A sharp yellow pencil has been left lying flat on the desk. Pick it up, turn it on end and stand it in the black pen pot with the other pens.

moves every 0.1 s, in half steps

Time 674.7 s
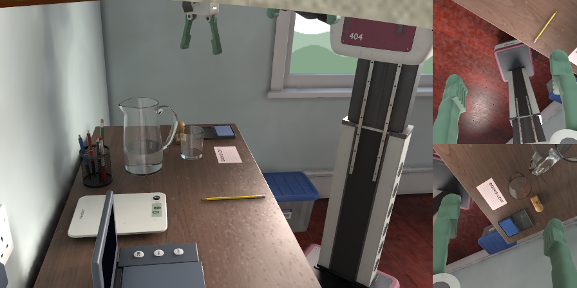C522 R489545526500600500420500560100e504498586 L536513433500600500420500560100e590477451

R500500500500500500460
R503506492498500500460
R506516483494502497460
R508534465489508493500
R511554445483514490460
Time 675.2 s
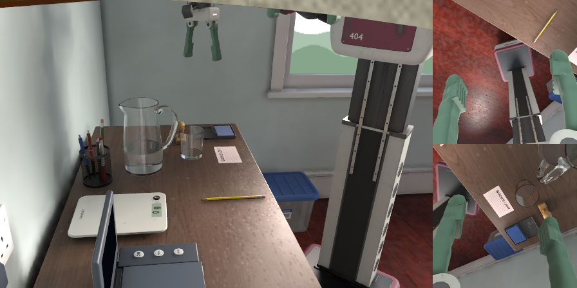C522 R491551520504600494423507563084e502507584 L536513433500600500420500560100e590477451

R509572437483518488460
R507580436486522486460
R510580435486524486460
R516578433483524488460
R525572428479522489467
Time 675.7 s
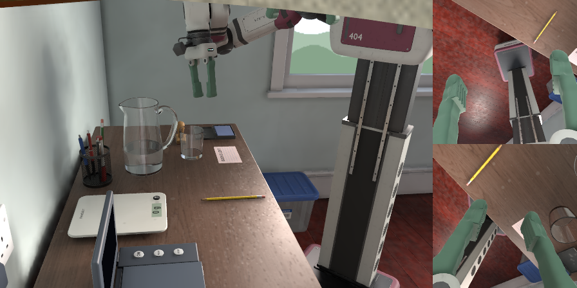C522 R494573502514596476440527575039e505544569 L536514433500600500420500560100e590477451

R527566425475520491500
R527562421473522491500
R527558421475524491500
R529560425481528492500
R532568431491530491500
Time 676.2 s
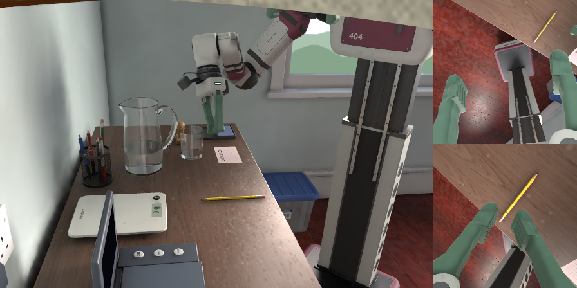C522 R502590481515587454462548579020e523568554 L536513433500600500420500560100e590477451

R537574446503530488500
R545576463514526487500
R551572480522520488500
R555564492528514487500 Le500506496
R558556501532510488500
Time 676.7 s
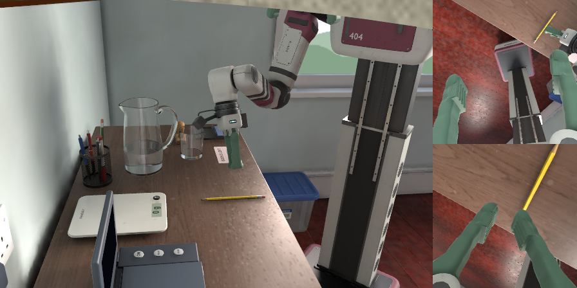C522 R516610474518593467485536592020e545577535 L536513433500600500420500560100e590477451

R560550507534506488500
R559544513534502488500
R556538517534500488500
R552534518531500490500
R544530517527498491500
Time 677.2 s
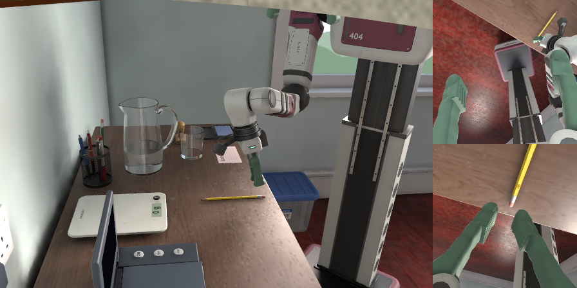C522 R531621478528596496488507599020e557577524 L536513433500600500420500560100e590477451

R531526512519498494500
R517520508510498497500
R507512505504498498500
hold
hold
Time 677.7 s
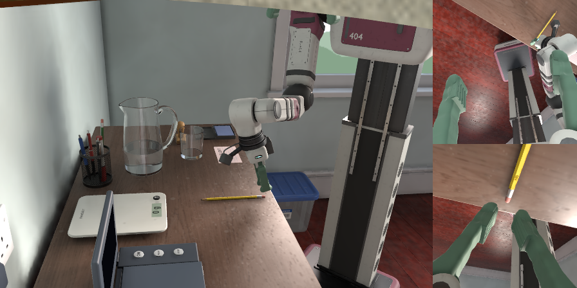C522 R535625479530595504487500599020e559576522 L536513433500600500420500560100e590477451

R500504500500500500491
R498518502
R498530504500498500500
R500532504
R500528502
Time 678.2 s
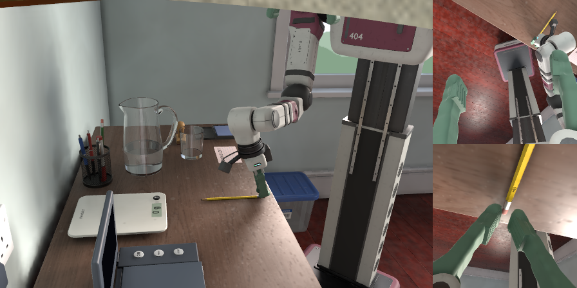C522 R534631480531595505486500599011e559576522 L536513433500600500420500560100e590477451

R500520500
R500510500
R500504500
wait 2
R500504500500500500495
R500504500500500500495
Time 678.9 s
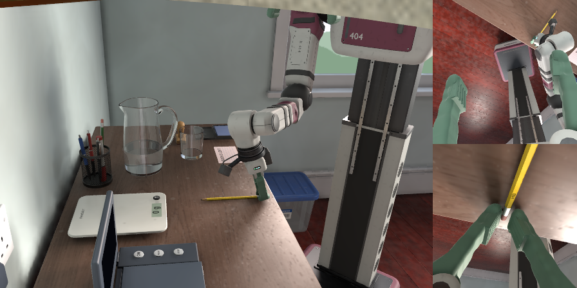C522 R534633480530595504486500599011e559576522 L536513433500600500420500560100e590477451

R500504500500500500495
hold
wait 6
R500500500
hold
hold
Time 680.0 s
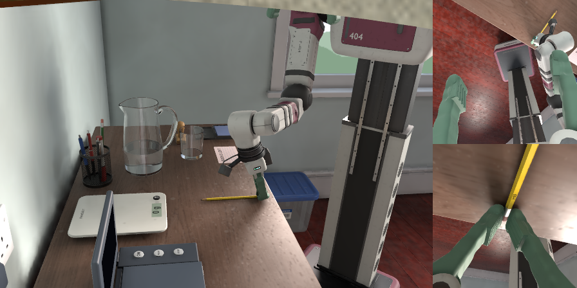C522 R534633480530595504486500599005e559576522 L536513433500600500420500560100e590477451

hold
R500500500500500500505
hold
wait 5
R500502498500500500495
hold
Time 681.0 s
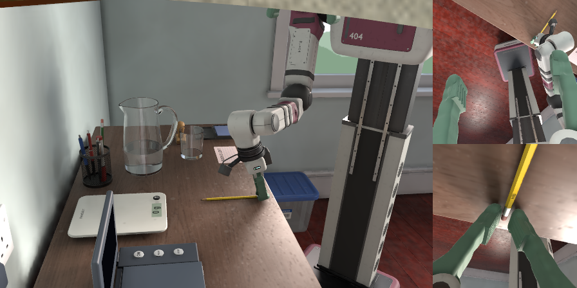C522 R534633480530595504486500599011e559576522 L536513433500600500420500560100e590477451

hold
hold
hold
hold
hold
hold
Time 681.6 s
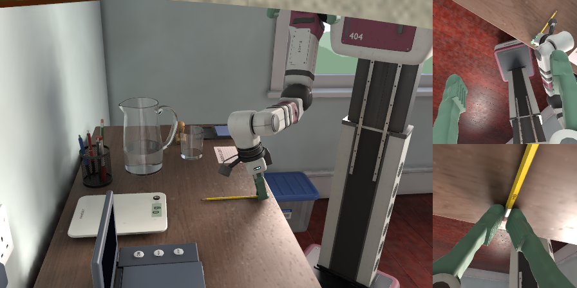C522 R534633480530595504486500599005e559576522 L536513433500600500420500560100e590477451

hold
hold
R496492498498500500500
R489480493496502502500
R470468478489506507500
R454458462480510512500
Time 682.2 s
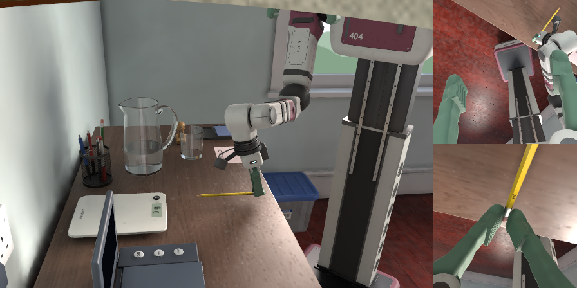C522 R530628476527596497489506599006e557576522 L536513433500600500420500560100e590477451

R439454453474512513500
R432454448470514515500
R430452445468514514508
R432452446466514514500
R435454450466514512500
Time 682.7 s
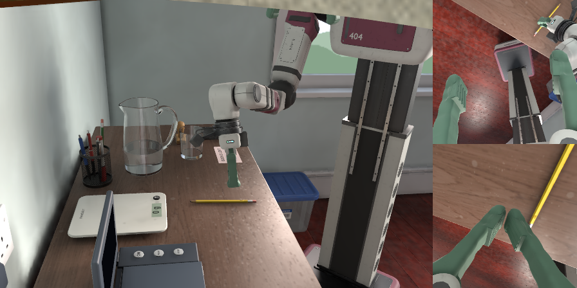C522 R511614461512593467499534594003e547574523 L536513433500600500420500560100e590477451

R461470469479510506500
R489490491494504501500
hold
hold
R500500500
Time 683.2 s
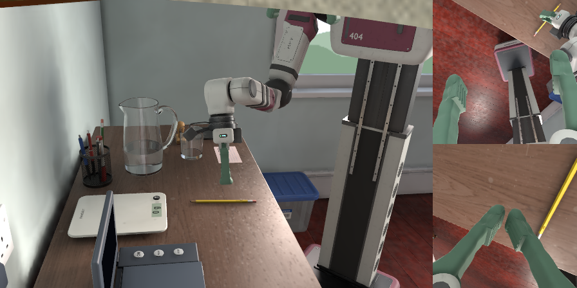C522 R508612459510592461502539592004e544574524 L536513433500600500420500560100e590477451

R502498502502500500516
R507496505504500498500
R517496512510498497500
R530496522519498496500
R541500527525498495500
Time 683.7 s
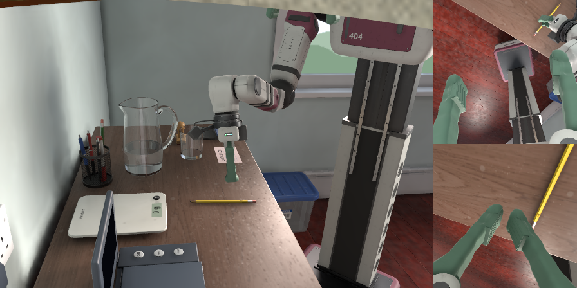C522 R513611462512595471502529596012e546574522 L536513433500600500420500560100e590477451

R549510532527496493500
R548522534527494489500
R546532534528494487500
R543536531526496487500
R537540527520496488500
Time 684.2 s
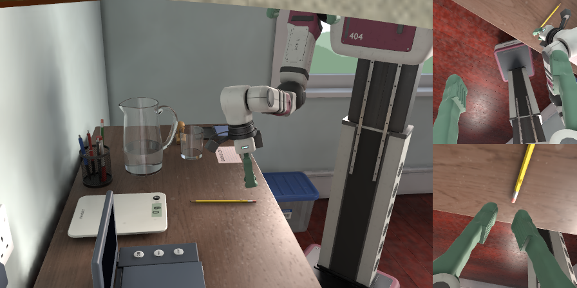C522 R525619471523597495499505600020e553574519 L536513433500600500420500560100e590477451

R528540519513496491500
R515530510507498495500
R505520505
hold
hold
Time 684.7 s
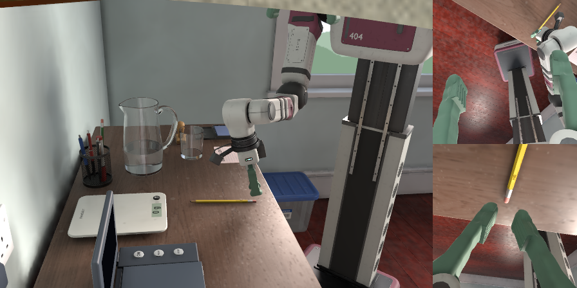C522 R528625473526597500498501600020e554574519 L536513433500600500420500560100e590477451

hold
R500516500502496500491
R500534502502494500500
R498536500
R498528500
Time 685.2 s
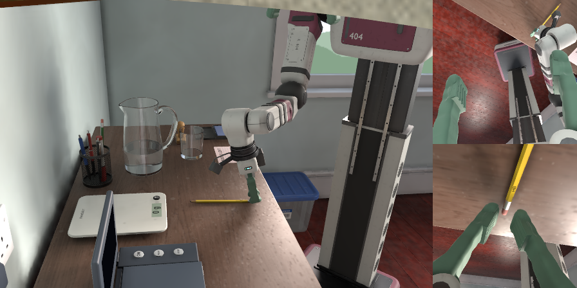C522 R528631473526597502495499600014e554574518 L536513433500600500420500560100e590477451

R500518500
R500510500
R502504500
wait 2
R502502500500500500496
hold
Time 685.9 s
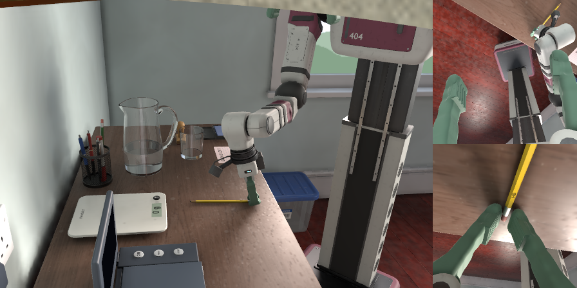C522 R528633473525597501495500600011e554574519 L536513433500600500420500560100e590477451

hold
hold
R500502500
hold
hold
